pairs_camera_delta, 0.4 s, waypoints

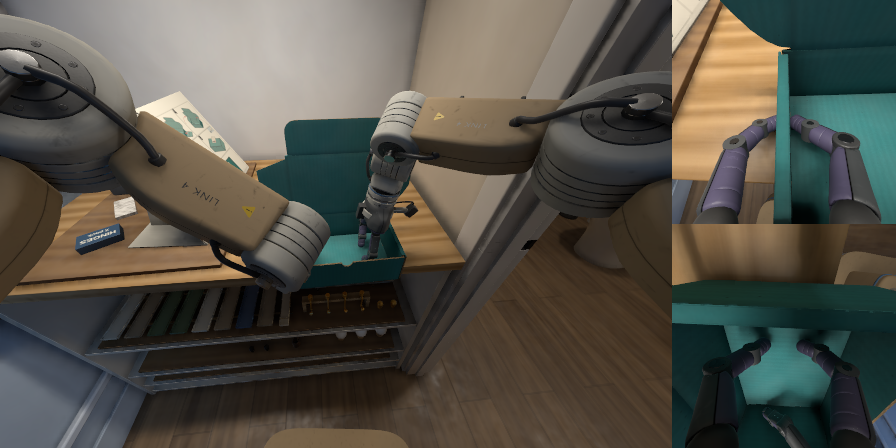R 66 62 538, -15 74 66, 11 67 -73, 30, tips 0 -24 146, 0 22 146. L -106 56 537, -13 2 99, 99 -7 13, 6, tips 0 14 143, 0 -8 146. Base. Head 1 40. Camera 414, 0 -76 -65

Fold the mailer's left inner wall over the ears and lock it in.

R: position x=-1 y=+10 z=+6 rotation rx=+0.4 ry=-0.2 rz=-0.2 grip=+24 thumb thumb_x=+0 thumb_y=+0 thumb_z=+0 index index_x=+0 index_y=+24 index_z=+5 | L: position x=+4 y=+8 z=+6 rotation rx=+0.7 ry=+0.3 rz=+0.1 grip=-6 thumb thumb_x=+0 thumb_y=-1 thumb_z=+0 index index_x=+0 index_y=+14 index_z=-6 | base forward=+0 left=+0 turn_left=+0.0 | head pan=-0.1 tilt=+0.1
